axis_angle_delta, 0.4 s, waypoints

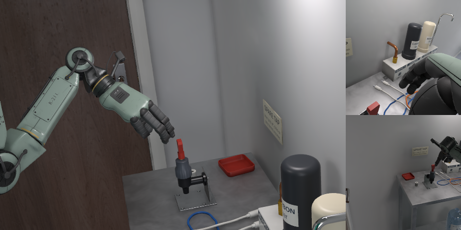R 428 144 240, 40 17 -90, 52 -85 7, 72, tips 20 10 149, 31 101 150, 8 101 150, -13 48 80. Camera 467 -1144 821, 1 92 -39, 99 -6 -12

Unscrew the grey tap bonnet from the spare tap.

position: 3.3 2.0 -4.5; rotation: -0.41 0.91 0.02 12.5; gripper: 4.9; thumb: 0.0 1.2 0.0; index: 0.0 -1.2 0.0; middle: 0.0 -1.2 0.0; ring: 0.0 0.0 0.0
